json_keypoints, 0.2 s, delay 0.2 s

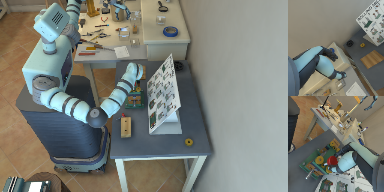R 490 -29 217, 0 -1 -100, -7 100 -1, 17, tips 12 19 104, 12 58 105, 6 38 52. L 397 393 382, 0 0 -100, -98 -18 0, 48, tips 13 -9 104, 17 -69 106, 4 -70 105. Base. Camera 585 -910 1113, -3 66 -75, 100 4 0
{"right": {"points": [489.1, -28.4, 337.3, 490.9, -47.7, 217.5, 488.3, -10.9, 217.2], "thumb": [11.9, 18.6, 104.5], "index": [12.0, 58.5, 105.4], "middle": [5.7, 37.8, 52.3]}, "left": {"points": [397.3, 392.5, 502.5, 363.4, 386.9, 382.5, 430.7, 399.1, 382.5], "thumb": [12.7, -8.6, 104.4], "index": [17.3, -69.4, 105.6], "middle": [3.7, -69.8, 105.2]}, "base": [0.0, 0.0, 0.000]}

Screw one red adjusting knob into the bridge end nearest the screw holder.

{"right": {"points": [492.1, -28.1, 334.5, 491.3, -40.0, 214.6, 489.6, -18.6, 214.4], "thumb": [12.8, 37.5, 99.6], "index": [14.8, 39.4, 100.1], "middle": [5.6, 37.8, 52.2]}, "left": {"points": [397.2, 392.6, 502.5, 363.2, 387.1, 382.5, 430.6, 399.2, 382.4], "thumb": [12.8, -8.7, 104.4], "middle": [3.7, -69.9, 105.2]}, "base": [0.1, -0.1, 0.000]}
